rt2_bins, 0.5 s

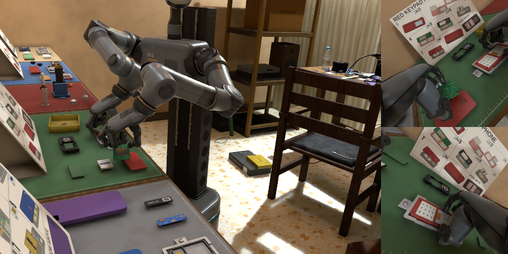R 576 111 16, 1 0 -100, 79 -62 1, 16, tips 17 24 108, 26 68 109, 6 44 67, -13 41 60. L 676 295 46, -8 -8 -99, -77 64 1, 21, tips 17 -20 107, 26 -71 109, 6 -44 66, -13 -42 59. Base. Camera 1321 948 450, -79 -52 -34, -56 82 6

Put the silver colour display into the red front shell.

0 128 128 126 128 128 128 212 127 126 128 128 132 129 128 128 128 128 128 128 128 128 128 128 128 128 238 128 128 128 128 128 128 128 128 128 128 128 128 128 128 128
